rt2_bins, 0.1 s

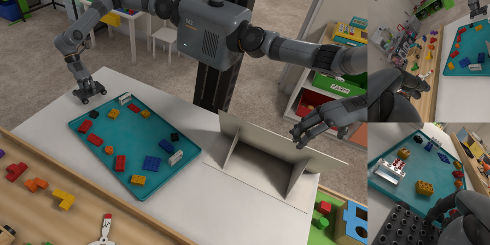R 495 -353 826, 1 2 -100, 26 96 2, 37, tips 17 10 124, 27 83 125, 6 45 64, -14 43 56. L 461 559 1162, 0 0 -100, -62 78 0, 96, tips 17 13 122, 29 -106 123, 6 -107 125, -18 -107 121. Base. Camera 1008 502 1607, -59 -36 -72, -59 80 8

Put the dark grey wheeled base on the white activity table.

0 128 128 123 128 127 127 196 128 128 128 128 128 128 128 128 128 128 128 128 128 128 128 128 128 128 0 128 128 128 128 128 128 128 128 128 128 128 128 128 128 128
